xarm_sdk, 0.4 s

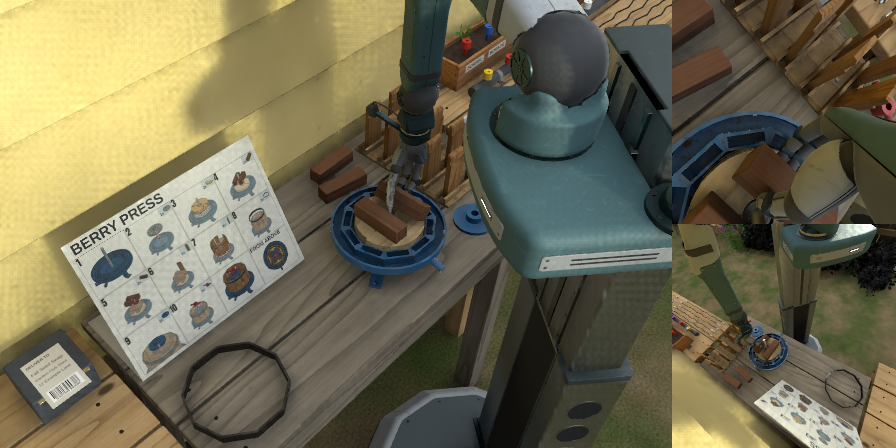R 180 -352 107, 42 45 -79, -58 -54 -62, 32, tips 15 23 125, 21 69 125, 4 70 126. Base. Camera 401 710 1153, -6 -68 -73, -100 9 -1
arm.set_servo_cartesian([179.8, -352.5, 106.7, -142.0, 1.6, -45.6])
arm.set_gripper_position(283)
arm.move_thumb(15.4, 22.6, 124.5)
arm.move_index(21.4, 69.4, 125.5)
arm.move_middle(4.0, 69.7, 126.0)
base.move(0.0, 0.0, 0.0)

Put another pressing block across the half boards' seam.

arm.set_servo_cartesian([187.4, -345.4, 107.6, -142.0, 1.7, -44.3])
arm.set_gripper_position(392)
arm.move_thumb(15.2, 16.7, 124.5)
arm.move_index(21.4, 76.3, 125.6)
arm.move_middle(4.0, 76.2, 126.1)
base.move(-0.2, 0.0, 0.0)
